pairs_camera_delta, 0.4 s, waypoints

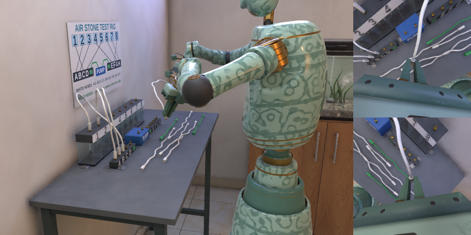R -4 -147 1664, -41 91 11, -67 -37 64, 10. L -38 -16 1325, -43 80 43, 80 12 59, 10. Base. Camera 1304, 0 -96 -28

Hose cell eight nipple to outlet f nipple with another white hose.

R: position x=-62 y=-27 z=+20 rotation rx=-15.6 ry=+6.0 rz=+16.9 grip=-10 | L: position x=-29 y=-23 z=+48 rotation rx=+19.5 ry=-15.3 rz=+5.5 grip=-10 | base forward=+0 left=+0 turn_left=+0.0
